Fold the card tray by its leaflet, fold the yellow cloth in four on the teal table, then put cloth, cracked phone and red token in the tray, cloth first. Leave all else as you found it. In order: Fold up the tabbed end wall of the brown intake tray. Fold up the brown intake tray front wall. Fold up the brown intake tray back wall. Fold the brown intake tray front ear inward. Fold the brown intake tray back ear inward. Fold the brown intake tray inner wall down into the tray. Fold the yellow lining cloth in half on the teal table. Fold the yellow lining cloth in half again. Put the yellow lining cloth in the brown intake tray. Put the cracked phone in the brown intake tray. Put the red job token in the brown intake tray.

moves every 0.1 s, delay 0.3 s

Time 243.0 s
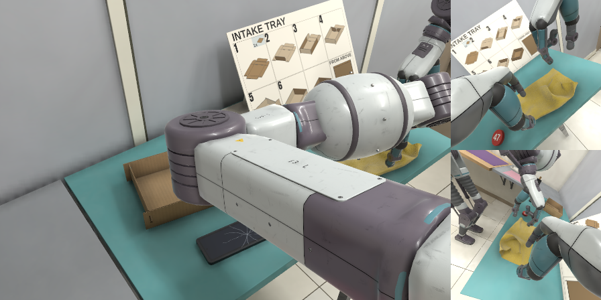C541 R616651469505600492415500448035t521520654i521596655m509555593e709539434 L591658435507600504537501407037t521481653i521403654m509446592e490597360

R523492517 L528508525500516500500e524535500
R509497507 L526507523501515500500e524533499
L516504514501509499500e516521498
Le505510498
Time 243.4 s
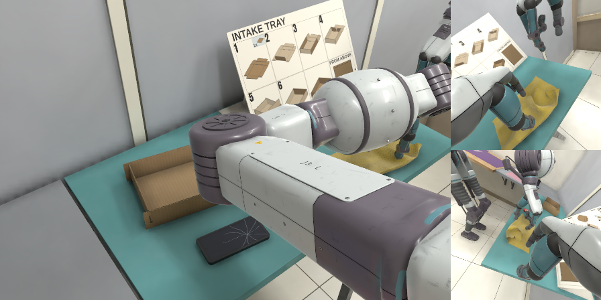C541 R633644481505600492414500448035t521520654i521596655m509555593e717543428 L604660446507600501513500401037t521481653i521402654m509446592e498601364

L499500501
L499500500501500500500
L500501500
L501509499
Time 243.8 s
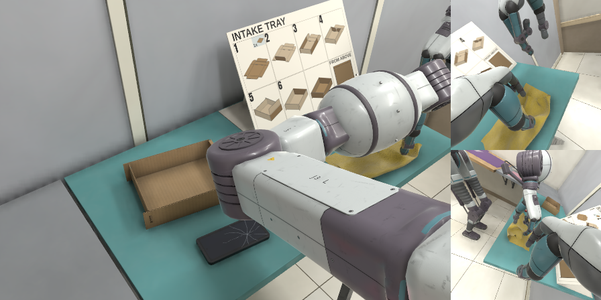C541 R634644482506599492415501448035t521520654i521596655m509555593e717543428 L610662451507600500502500400037t521481653i521402654m509446592e505610364

L501516498e505518492
L500519498e508527488
L500517498e506522489
L500514499
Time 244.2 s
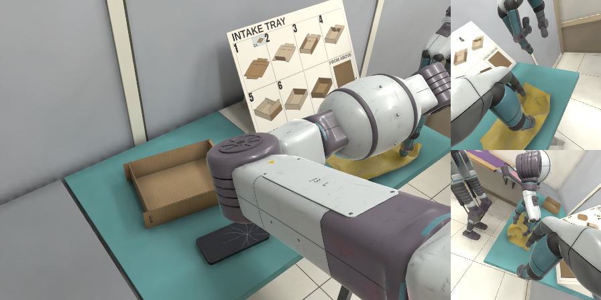C541 R634644482506599492415501448035t521520654i521596655m509555593e717543428 L610664451507600501502501400037t521481653i521402654m509446592e505611364

L500510500
L500507500
hold
hold
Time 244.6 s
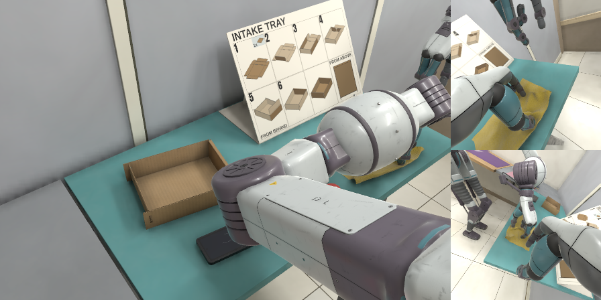C541 R634644482506599492415501448035t521520654i521596655m509555593e717543428 L610669451507600501502501400037t521482653i521403654m509446592e508619360

hold
hold
L500506500
L500504500t501500500
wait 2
L500504501500501500500t501504500i500496501
L500504502500502500500t501508500i500491501
L501504503499502500500t501513499i500486500
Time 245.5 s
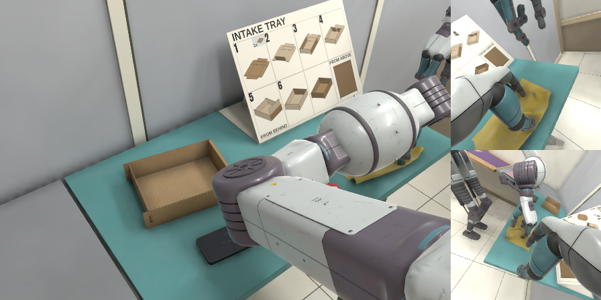C541 R634644482506599492415501448035t521520654i521596655m509555593e717543428 L610669451507600501502501400037t521482653i521403654m509446592e508620360

L501504504499502500500t501516499i501482499
L501504504499502500500t500514499i501480498
L500503504499503500500t499509500i501481498
L501502503t499507501i501483498
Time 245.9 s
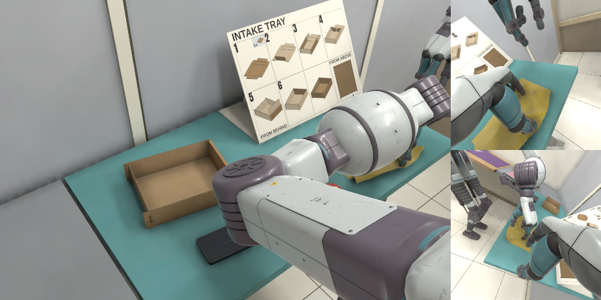C541 R634644482506599492415501448035t521520654i521596655m509555593e717543428 L610670452507600501500501400051t522491653i521394655m509446592e508619360

L501501503499502500500t499504501
L501501503500503500500i501496499
L501500504500503500500i500501501
L501500503t500499500i499508502
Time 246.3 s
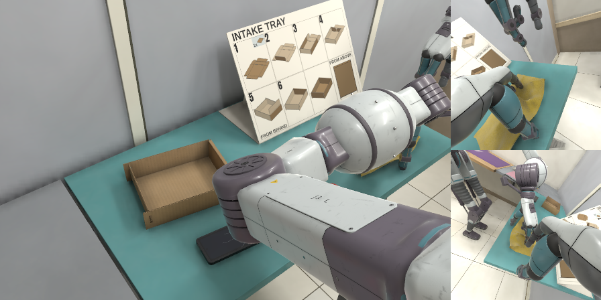C541 R634644482506599492415501448035t521520654i521596655m509555593e717543428 L611670453507600501497501400077t521505653i522370652m509446592e508619360

L501500503500502500500i498510503
L501501503500503500500i499509502
L501501503i499507502
L501501503500502499500i500506501
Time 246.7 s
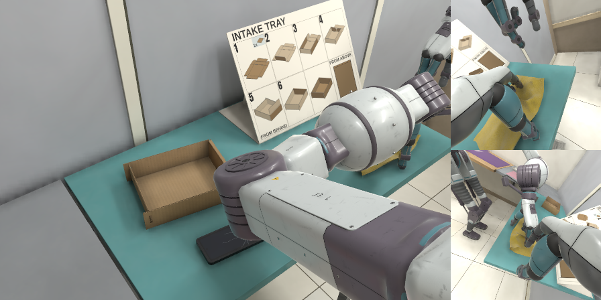C541 R634644482506599492415501448035t521520654i521596655m509555593e717543428 L611670454507600500493501400076t521506653i522372653m509446592e508618361

L502502502499503499500i501505501
L502502502499503500500
L502502502499502500500
L501502502
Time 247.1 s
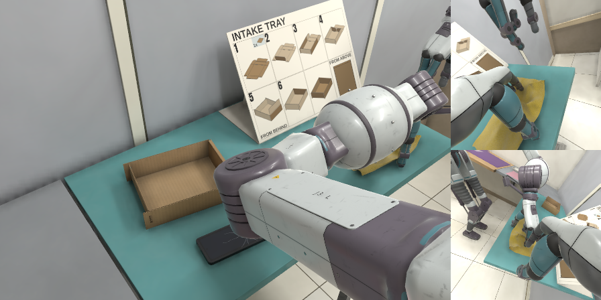C541 R634644482506599492415501448035t521520654i521596655m509555593e717543428 L612670456507600501489502401073t521505653i520379655m509446592e508617362

hold
Li501500500
Li501499500
hold
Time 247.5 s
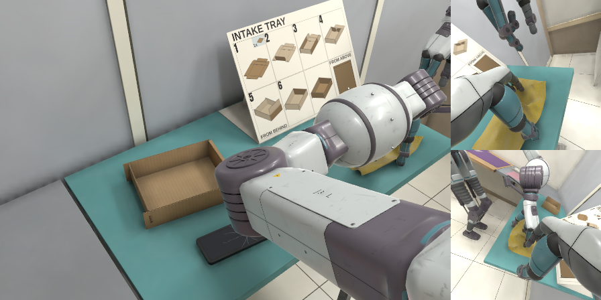C541 R634644482506599492415501448035t521520654i521596655m509555593e717543428 L612670457507600500487501401072t521505653i521381655m509446592e509617362

Li501499500
Li501499500
L500500500t500498500i500501500
L500488500t500495500i500505500e497491505
L499474500499501500500t500492500i500508500e493484507
L492467495500504500500t500490500i500510500e484481502
R498501499 L483470488500508499500t500490500i500510500
R487505493 L472479482499513499500t500489500i500510500
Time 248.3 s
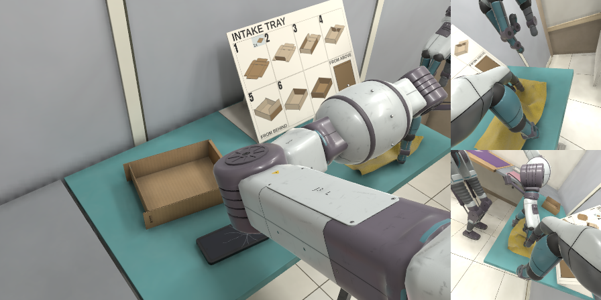C541 R634644482506599492415501448035t521520654i521596655m509555593e717543428 L612667456507600500487501401067t521502653i522384655m509446592e508616363

R475509488 L465487477499516499500t500489500i500511500
R469511486 L461490476499518498500t500490500i500504500e455485473
R469511486 L461492475499518498500t500497500i500504500e457483472
R470512485 L462491475499518498500t500498500i500503500e460483471
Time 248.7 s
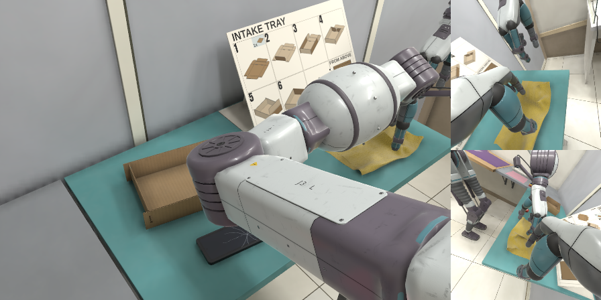C541 R631646480506599491414501448035t521520654i521596655m509555593e716543429 L604656451507600499473501404048t521489653i522396655m509446592e498609361

R470512485 L463491474498518498500t500502500i499500500e464484471
R470512485 L463491475498518498500t500495499i500506499m500500499e467484471
R470511486 L464492477498516498500t500499500i500502500m500499500e471486473
R470512486 L477495485499510498500t500499500i500502500
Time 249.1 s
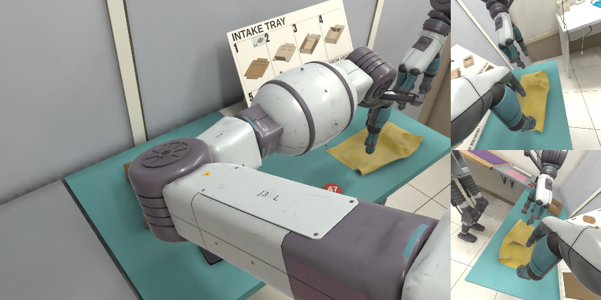C541 R618651474507599491415502448035t521520654i521596655m509555593e707538435 L587652440508600497449501414039t521483653i522402655m509446592e480602349

R472511486 L491498494499504499500t500499500i500499500
R483506492 L500501499t500499500
R495502498
R501500500
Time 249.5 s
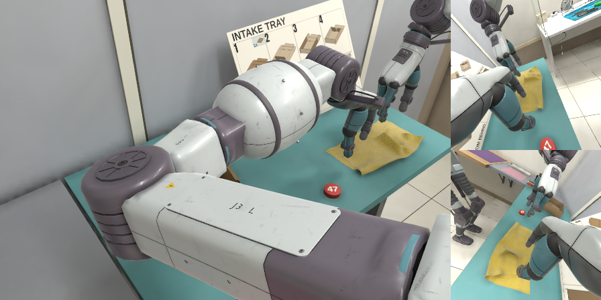C541 R605656468507599491414502448035t521520654i521596655m509555593e697535441 L575649433509599495434502425037t521482653i522405655m509445592e468597339

hold
hold
hold
hold
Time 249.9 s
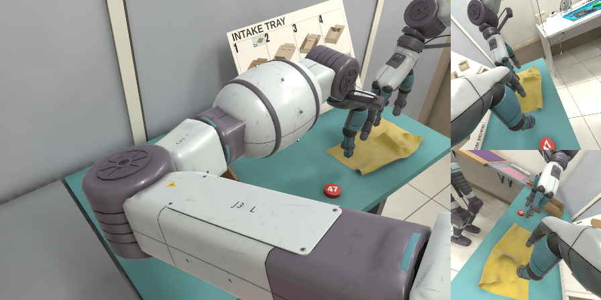C541 R602657467507599491414501448035t521520654i521596655m509555593e694534442 L576650433508599494434501425036t521481653i522404654m509445592e468597339

hold
R500500500
L499500499
hold
hold
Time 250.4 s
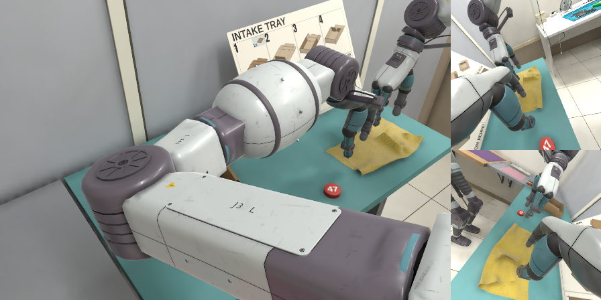C541 R602657467506599491414501448035t521520654i521596655m509555593e694535442 L576650433508599494434501425036t521481653i522404654m509445592e468597339

R502509497t500502500i500498500
R503519495t501507499i501494499m500500498
R504524494t500503500i500497500m499500500
R504522494t500504499i500496499
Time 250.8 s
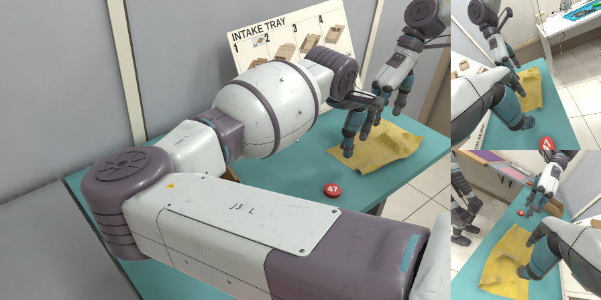C541 R602657467506599492414501448035t521520654i521596655m509555593e694535442 L575650432508599494434501425036t521481653i522404654m509445592e468597338

R503520495t500499500i500501500m500500501
R502517496
R501514498
R501511499
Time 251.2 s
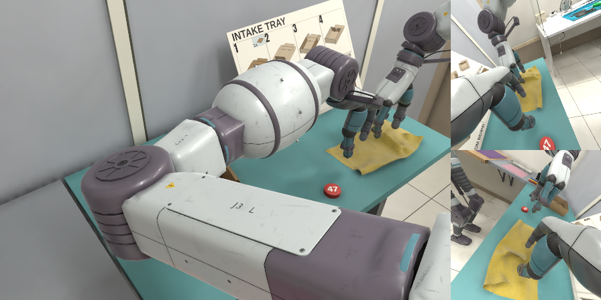C541 R603666464507599491414501448028t521525653i522592654m508555593e692538444 L575650432508599494434501425036t521481653i522404654m509445592e468597339

R500506500
hold
R500502500500499500500
hold
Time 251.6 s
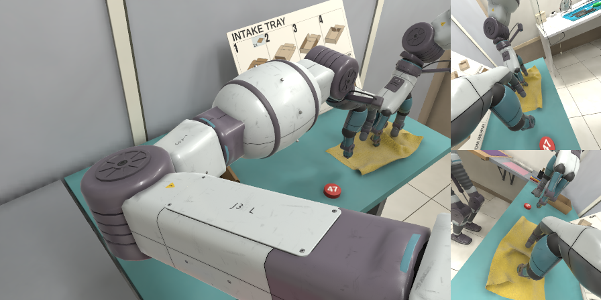C541 R604672463506599491414501448030t522524653i522593654m509555593e691541445 L575650432508599494434501425036t521481653i522404654m509445592e468597339

hold
R501499500
R501497500
hold
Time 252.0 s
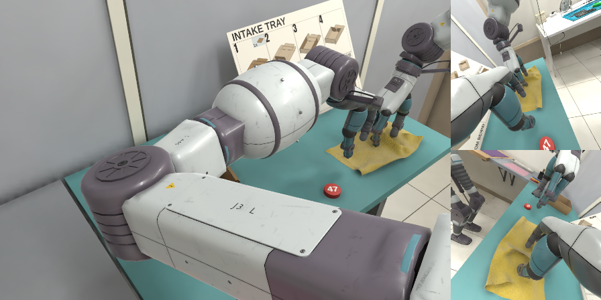C541 R604672463506599491415501448030t522524653i522592654m509555593e690541445 L575650432508599494434501425036t521481653i522404654m509445592e468597339

hold
hold
Rt500501500i500499500
Rt500505500i501496500
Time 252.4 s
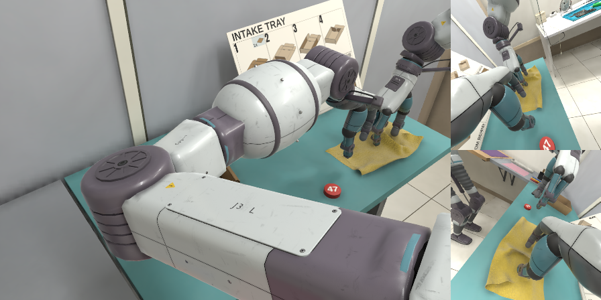C541 R604671463506599491415501448030t522524653i522593655m509555593e691540445 L575650432508599494434501425036t521481653i522404654m509445592e468597339

hold
Ri500496500
Rt500503500i500496500
Rt500503500i500496500
Rt499503500i500496500
Rt499504500i500496500
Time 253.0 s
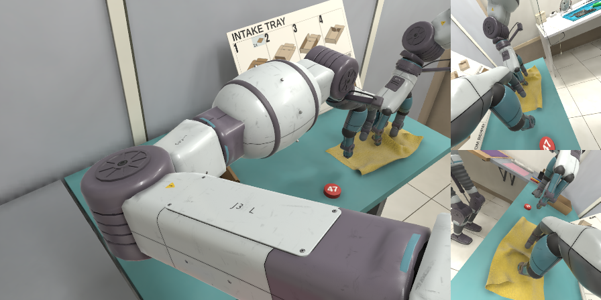C541 R604671463506599491415501448024t522528653i523590655m509555593e691540445 L575650432508599494434501425036t521481653i522404654m509445592e468597339

Rt500504500i501496500
Rt500504500i500496500
Rt500504500i500496500
Rt500504500i500496500
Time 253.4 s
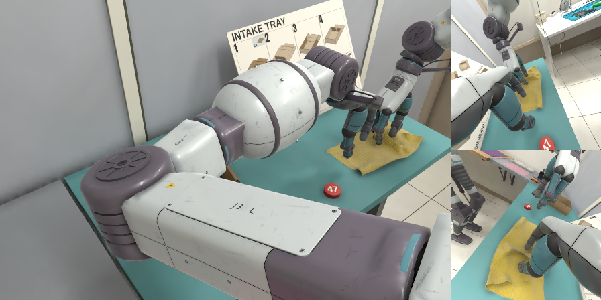C541 R604671463506599491415501448018t521531653i523585655m509555593e691540445 L575650432508599494434501425036t521481653i522404654m509445592e468597339

Rt500504500i501496500
Rt500504500i501496500
Rt500504500i501496500
Rt500504500i500496500
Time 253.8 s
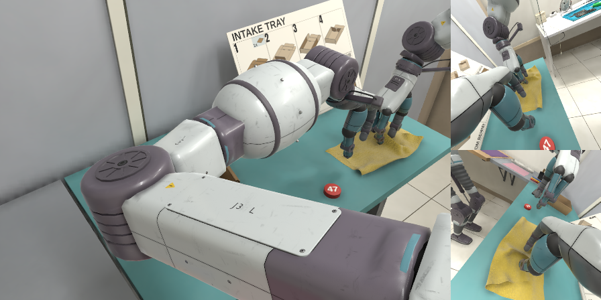C541 R604671463506599491415501448011t521536653i523580655m509555593e691540445 L575650432508599494434501425036t521481653i522404654m509445592e468597339

Rt500504500i500496500
Rt500504500i500496500
Rt500504500i501496500
Rt500504500i501496500
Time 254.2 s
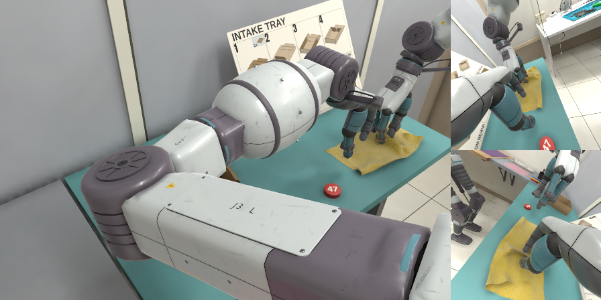C541 R604671463506599491415501448003t522541653i524575655m509555593e691540445 L575650432508599494434501425036t521481653i522404654m509445592e468597339

Rt500504500i501496500
Rt499504500i500496500
Rt500504500i500496500
Rt500505500i500495500
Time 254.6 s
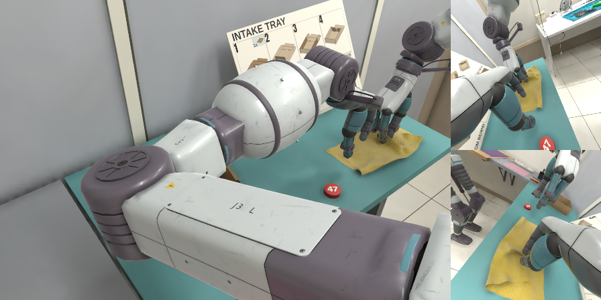C541 R604671463506599491415501448000t522545653i525571655m509555593e691540445 L575650432508599494434501425036t521481653i522404654m509445592e468597339

Rt500506500i501494499
Rt500508499i501493498
Rt501511497i502490497m500500499
Rt502517494i503484494m500499496
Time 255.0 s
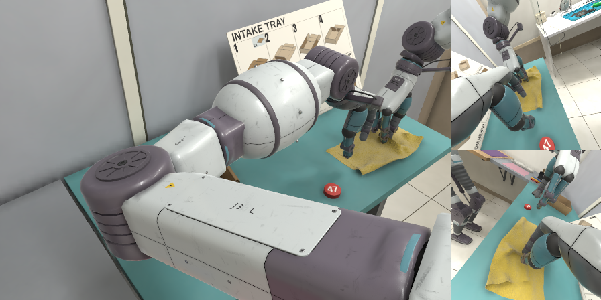C541 R604671463506599491415501448000t521548654i524568656m509555593e691540445 L575650432508599494434501425036t521481653i522404654m509445592e468597339

Rt502521492i503478492
Ri503479492m500500496
Rm500500496
Rm500500496
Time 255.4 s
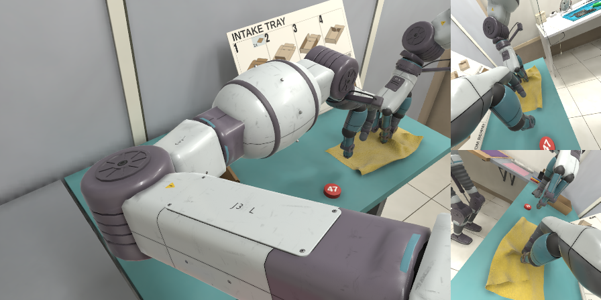C541 R604671463506599491415501448000t521549655i525568656m509555592e691540445 L575650432508599494434501425036t521481653i522404654m509445592e468597339

Rm500500496
Rm500500496
Rm500500496
Rm500500496
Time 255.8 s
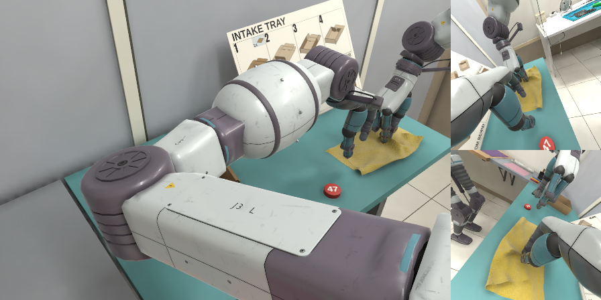C541 R604671463506599491415501448000t521549654i525567656m509554587e691540445 L575650432508599494434501425036t521481653i522404654m509445592e468597339

Rm500501497
hold
Rm500501499
Rm500501499
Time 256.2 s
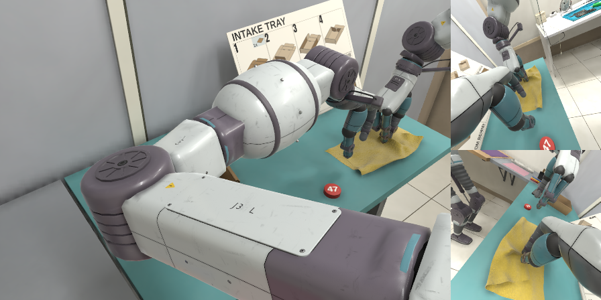C541 R604671463506599491415501448000t521549654i525567656m509554581e691540445 L575650432508599494434501425036t521481653i522404654m509445592e468597339

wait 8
R499493501
R497487503
R496486506
R495489509
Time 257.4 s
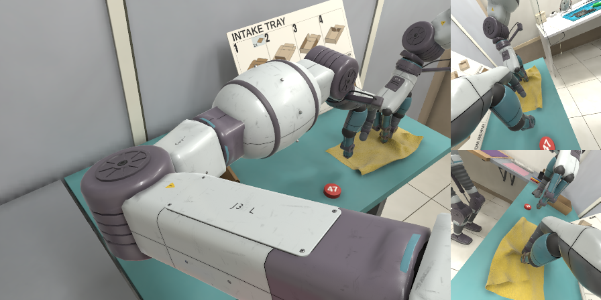C541 R604671463506599491415501448000t521549654i525567656m509556579e691540445 L575650432508599494434501425036t521481653i522404654m509445592e468597339

R493491512
R492493513e493499503
R492498513e492502504
R493502513
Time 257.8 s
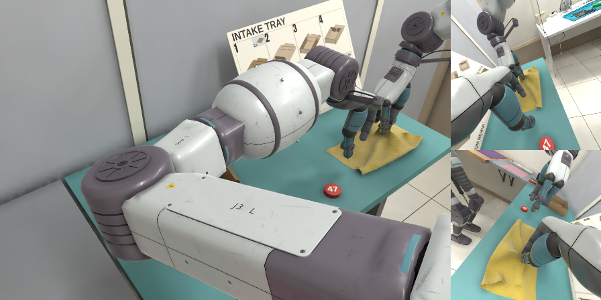C541 R602665466506599491415501447000t521549654i525567656m509556579e691538445 L575650432508599494434501425036t521481653i522404654m509445592e468597338

R493506513
R494508511
R496506507
hold
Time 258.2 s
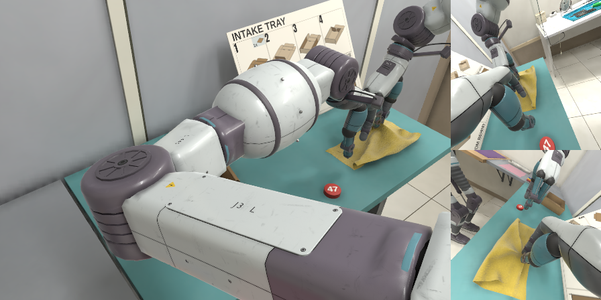C541 R599665472507599491415501447000t521549654i525567656m509556579e687538447 L575650432508599494434501425036t521481653i522404654m509445592e468597338

hold
hold
hold
R499502497
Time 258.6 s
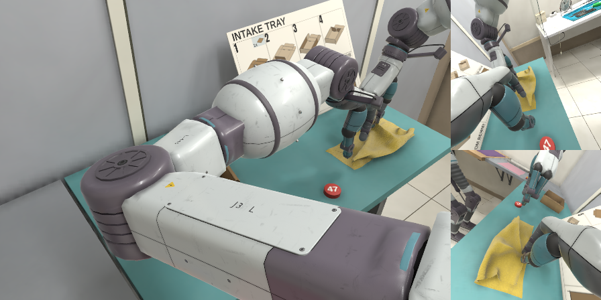C541 R598667474507599491415501447000t521549654i525567656m509556579e683540448 L575650432508599494434501425036t521481653i522404654m509445592e468597338

R498504494
R497505492
R496505492
R496506494
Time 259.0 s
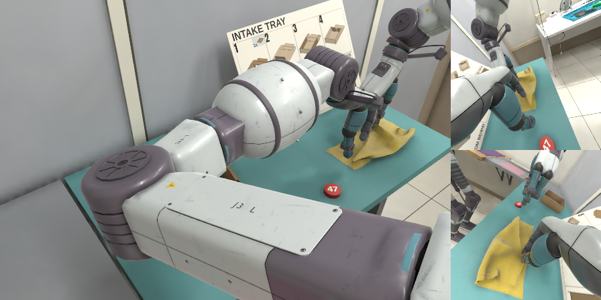C541 R598667473507599491415501448000t521549654i525567656m509556579e683540448 L575650432508599494434501425036t521481653i522404654m509445592e468597338

R497507496
R498505497
hold
hold
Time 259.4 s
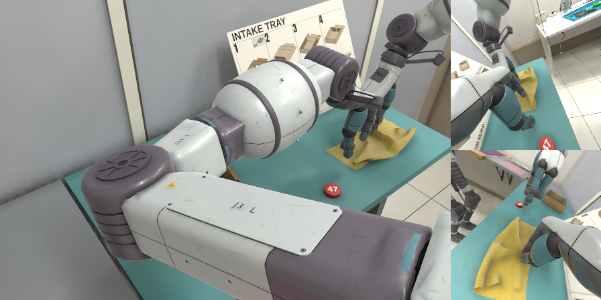C541 R596670471507599491415501448000t521549654i525567656m509556579e682540449 L575650432508599494434501425036t521481653i522404654m509445592e468597338

hold
R500503500t502516494i503484494m500500501
R501506501t501498498i500502499m500499506
R501505501t501480500i497521501m500500507
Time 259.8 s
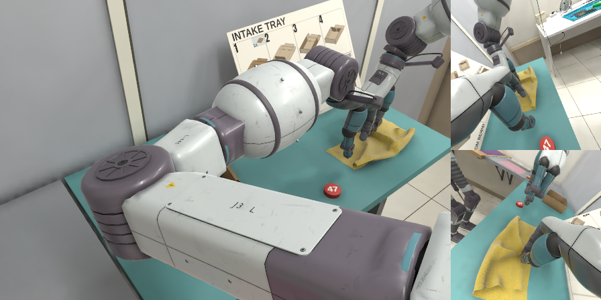C541 R596671470507599491415501448000t521549654i525567656m509556579e681541449 L575650432508599494434501425036t521481653i522404654m509445592e468597338

Rt501475500i497525500m500498510
Rt500469500i497529499m500499509
Ri497525497m500498505
Rt500493499i498519497m500500503
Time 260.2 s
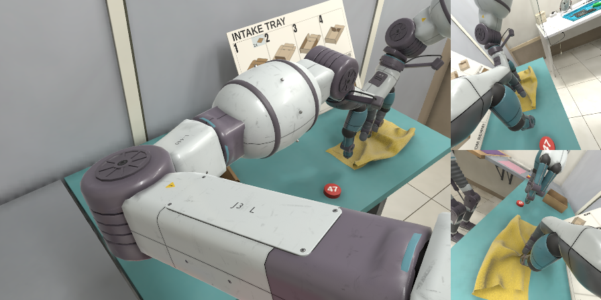C541 R596672470506599491415501448004t522540654i524574655m509555585e681541449 L575650432508599494434501425036t521481653i522404654m509445592e468597338

Rt500501500
Rm500501501
Rt500506500i501499502
Rt500512499i501489502m500500498
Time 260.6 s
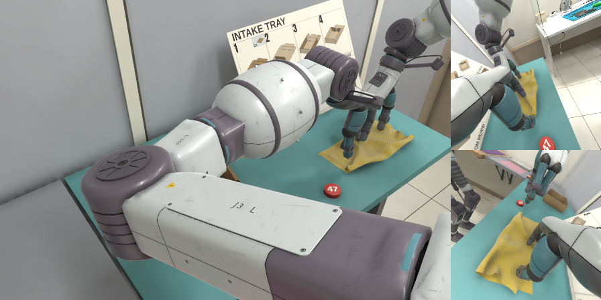C541 R596672470506599491415501448041t522517653i521604653m509554592e681542449 L575650432508599494434501425036t521481653i522404654m509445592e468597338

Rt501517498i502482501m500499496
Rt501517497i502481499
Ri502486499m500500496
Rt500505500i501494500m500500496
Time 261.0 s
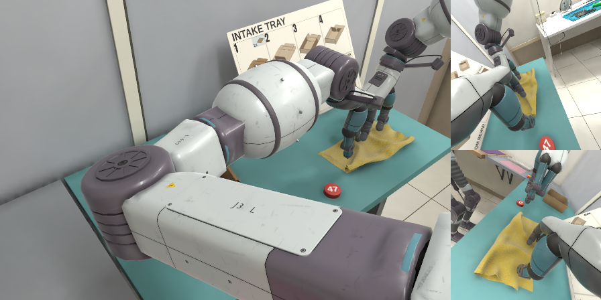C541 R596672470507599491415501448032t522525653i521601654m509554592e681541449 L575650432508599494434501425036t521481653i522404654m509445592e468597338

R500499500t500500501i500500501m500500496
R500494500m500500496
R499487500t499499501m500500496
R497482498t499490502i499502501m500501508
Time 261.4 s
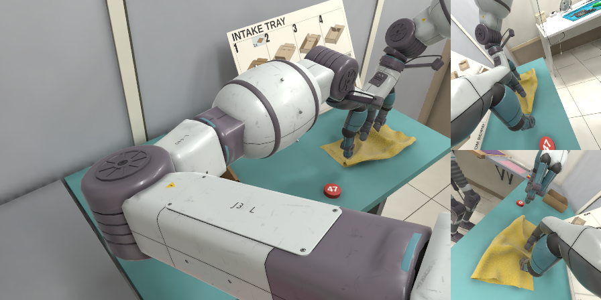C541 R596672470506599491415501448010t522539651i523585653m509554586e681542449 L575650432508599494434501425036t521481653i522404654m509445592e468597338

R495481496t499487501i499505500m500500508
R491481494t500485501i499508500m500501508
R490482494t500489500i499507500e503491497
R493489495t500494500e503496498
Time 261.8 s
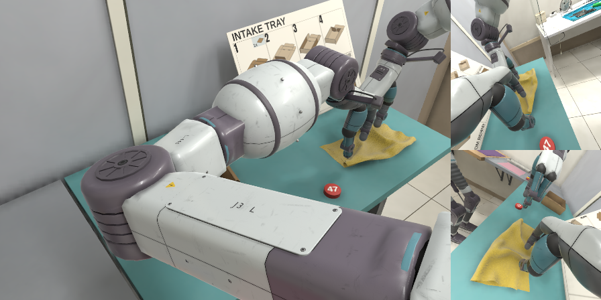C541 R595667470506599492415501448014t522536652i523587654m509554584e682539448 L575650432509599494434501425036t521481653i522404654m509445592e468597338

Rm500500501e502499499
Ri500501500
hold
R498501500t500499500i500501500 L502501502500501501500t500502500i500498500
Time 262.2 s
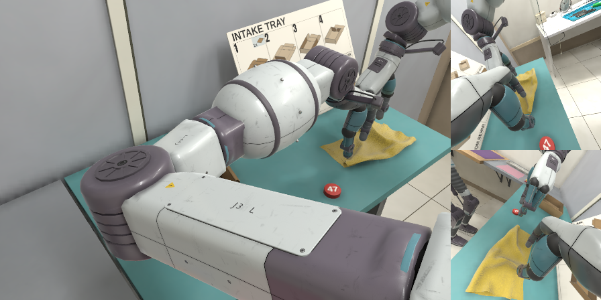C541 R592660468506599492415501447034t521520653i521595655m509554592e683535447 L575650432509599494434501425036t521481653i522404654m509445592e468597338

R489505498t500496500i500504500 L510504507502503502500t500505500i500494500
R482509497t500494500i500506500 L519508514503506503500t500506500i500494500
R486507498 L523511518504508504500t500504500
R495503500 L523511519504508504500
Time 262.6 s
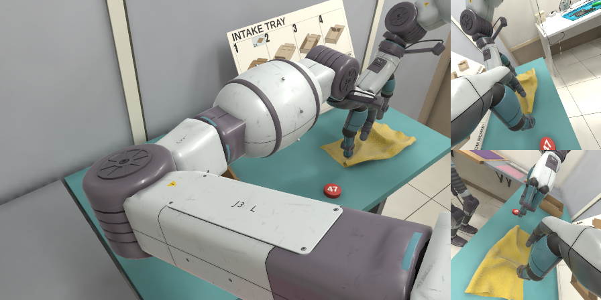C541 R591661467506599491415501448035t521520653i521596655m509554593e683535448 L576650433508600494433501426037t521481653i522403654m509445592e468597339

L524510517504508504500
L524510516505508504500e520500522
L524510517505508504500e520499521
L523511517505508503500e522501519
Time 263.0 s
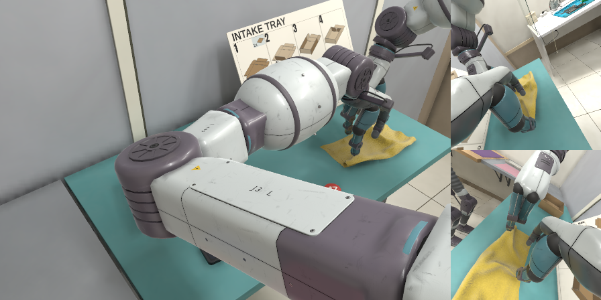C541 R586663467507599491415501447043t521514653i521602655m509554593e677536450 L585654440502600499425501434044t521486653i522398654m509445592e476598348

L523510518505508503500
L521511516504507503500
L513507509503505502500
L505501503
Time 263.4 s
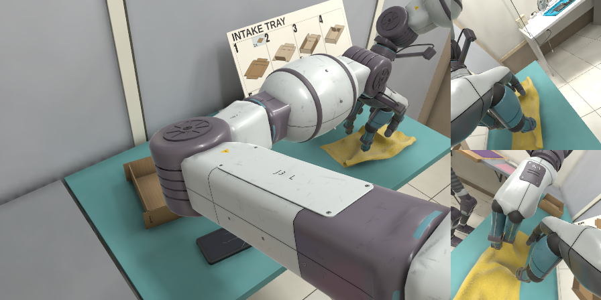C541 R586663467506599491415501448043t521514653i521602655m509554593e678536450 L595659448497600506418501443044t521486653i522398654m509445592e486598357

hold
hold
hold
hold
